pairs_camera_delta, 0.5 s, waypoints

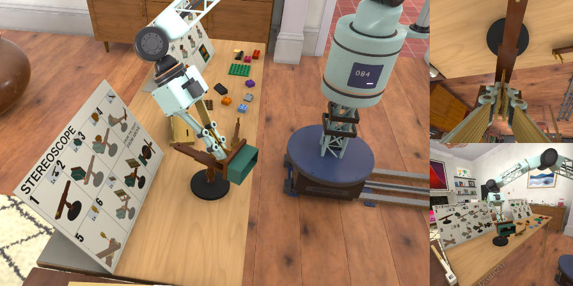R 15 23 969, 53 81 27, 52 -56 65, 2. Camera 822, 2 -75 -66

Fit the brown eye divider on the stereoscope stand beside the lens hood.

position x=+2 y=+8 z=+5 rotation rx=+0.0 ry=-0.1 rz=+0.1 grip=-2
